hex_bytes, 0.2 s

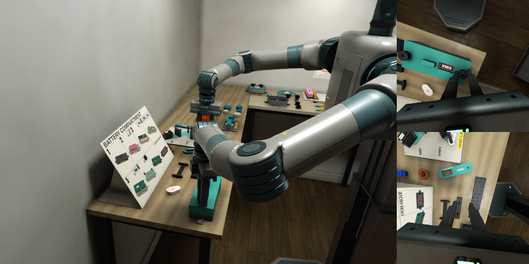R 52 565 1152, 0 100 0, 97 0 -23, 37. L 40 632 796, 0 100 0, 25 0 -97, 27. Camera 1556, 2 42 91, 100 -4 0

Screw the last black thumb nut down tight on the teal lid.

800800800800800800B6E7FF8008007F4818CF9FFF
